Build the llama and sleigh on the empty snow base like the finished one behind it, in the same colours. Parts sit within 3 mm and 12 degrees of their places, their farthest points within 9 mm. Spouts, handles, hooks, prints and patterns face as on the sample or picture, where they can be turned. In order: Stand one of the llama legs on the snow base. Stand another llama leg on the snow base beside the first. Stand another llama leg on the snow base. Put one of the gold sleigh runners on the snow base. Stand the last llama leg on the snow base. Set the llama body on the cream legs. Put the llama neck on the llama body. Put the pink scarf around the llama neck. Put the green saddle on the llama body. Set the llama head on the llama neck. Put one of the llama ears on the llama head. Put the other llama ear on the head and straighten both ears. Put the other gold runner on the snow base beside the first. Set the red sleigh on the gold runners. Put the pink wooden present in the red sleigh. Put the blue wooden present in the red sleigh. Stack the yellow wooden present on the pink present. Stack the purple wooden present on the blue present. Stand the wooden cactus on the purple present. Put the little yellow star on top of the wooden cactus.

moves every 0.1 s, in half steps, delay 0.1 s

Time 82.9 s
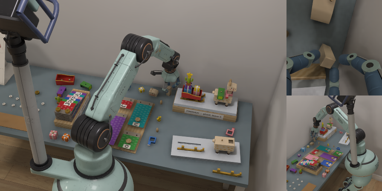C544 R535829602506597523555477580031t500464647i515509647m485509647e493713532

R498516500
hold
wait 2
Rt500505500i496497500m504498500
hold
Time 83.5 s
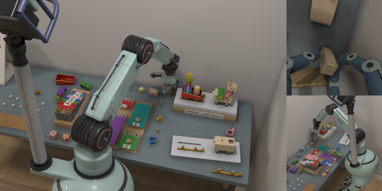C544 R534831602506597523555477580031t500464647i515509647m485509647e493715532

Rt500505500i495497500m504498500
Rt500506500i495497500m504497500
Rt500505500i495497500m504497500
Rt500506500i495497500m504497500
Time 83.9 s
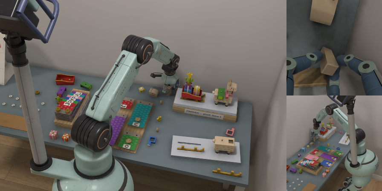C544 R534831602506597523555477580020t500470647i510506647m489506647e493715532

Rt500502499i498499499m501499499
Rt500513495i486491490m513492491
Rt500523489i475484478m525485480
Rt500531483i469480469m531481470
